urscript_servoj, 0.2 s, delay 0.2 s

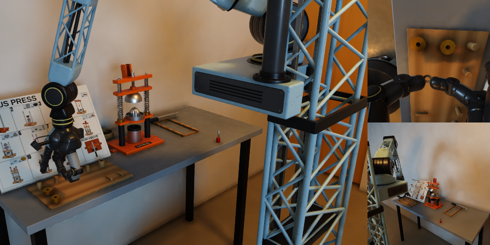R joints -52 58 -4 104 12 18 39, 478 478 62, 1 1 -100, 100 0 1, 7, tips 0 -18 159, 30 105 171, 0 12 160, -30 108 170. Torso joints 617. Base. Camera -520 963 629, 66 -67 -34, -71 -71 1
servoj([-0.9110, 1.0154, -0.0741, 1.8133, 0.2107, 0.3058, 0.6757])
rq_move(243)
set_thumb([0.000, -0.018, 0.159])
set_index([0.030, 0.105, 0.171])
set_middle([0.000, 0.012, 0.160])
set_ring([-0.030, 0.108, 0.170])
set_torso([0.617])
set_base([0.000, 0.000, 0.0000])

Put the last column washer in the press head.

servoj([-0.9352, 0.8345, -0.1065, 1.8766, 0.1961, 0.4307, 0.6895])
rq_move(255)
set_thumb([0.000, -0.014, 0.157])
set_index([0.030, 0.100, 0.174])
set_middle([0.000, 0.006, 0.157])
set_ring([-0.030, 0.105, 0.172])
set_base([0.000, 0.000, -0.0001])
